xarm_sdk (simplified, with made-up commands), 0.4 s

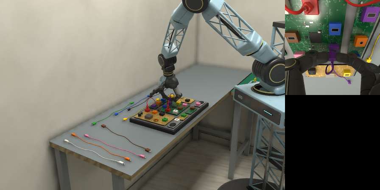R 395 -441 63, -13 -15 -98, 59 -80 4, 10, tips 0 -19 157, 30 126 155, 0 15 160, -30 124 158. Base. Camera 1036 1105 739, -27 -89 -36, -95 30 -3
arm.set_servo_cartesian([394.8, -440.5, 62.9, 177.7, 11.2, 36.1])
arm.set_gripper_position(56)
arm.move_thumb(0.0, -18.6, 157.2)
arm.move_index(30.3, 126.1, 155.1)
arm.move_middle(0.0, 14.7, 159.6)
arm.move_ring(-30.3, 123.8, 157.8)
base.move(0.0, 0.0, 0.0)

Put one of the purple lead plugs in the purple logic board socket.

arm.set_servo_cartesian([397.5, -444.7, 60.8, 177.3, 11.0, 36.0])
arm.set_gripper_position(0)
arm.move_thumb(0.0, 3.2, 143.2)
arm.move_index(30.3, 126.1, 155.0)
arm.move_middle(0.0, -19.2, 133.8)
arm.move_ring(-30.3, 126.1, 155.4)
base.move(-0.1, 0.0, 0.0)
